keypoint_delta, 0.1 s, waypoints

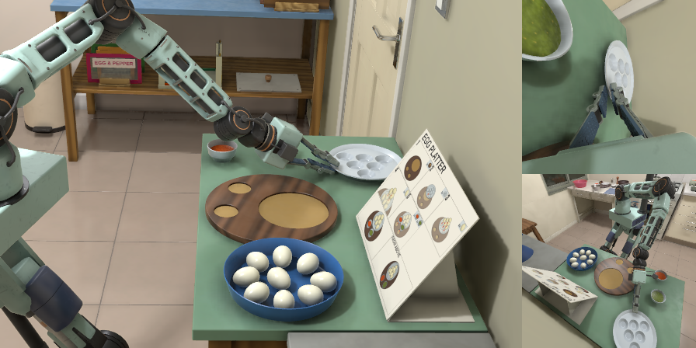R 198 792 1527, 82 48 31, 45 -88 18, 10. Camera 819, 2 48 88, 100 -5 0

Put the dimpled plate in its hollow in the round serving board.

R499499499505492502496510499
